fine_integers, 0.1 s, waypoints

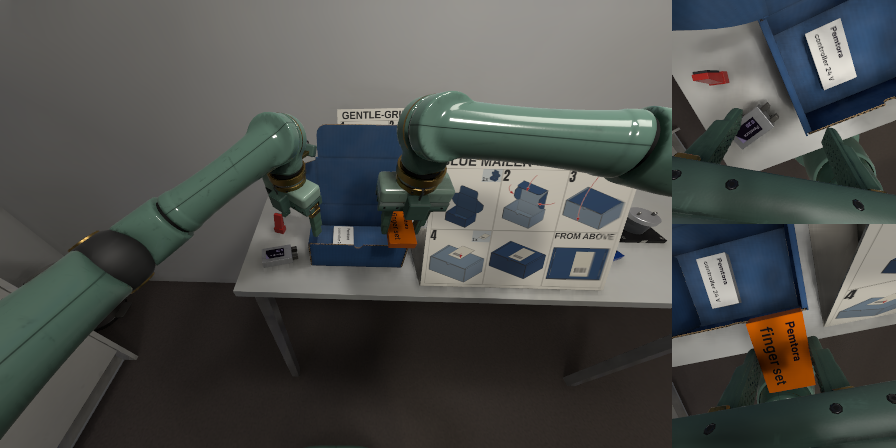R 472 -124 175, 14 0 -99, -1 -100 0, 49. L 539 81 128, 13 -6 -99, -61 -79 -4, 86. Base. Head 0 45. Camera 143 0 511, 71 0 -70, 0 -100 0
47232,-12375,17545,31320,-219,2207,4890,53941,8059,12810,29520,-10130,2262,8612,0,0,0,13,7816

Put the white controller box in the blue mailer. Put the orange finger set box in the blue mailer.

49203,-10313,16520,31353,-160,2015,3899,53614,9185,12520,29050,-11445,1913,8612,-8,45,4,-45,7818
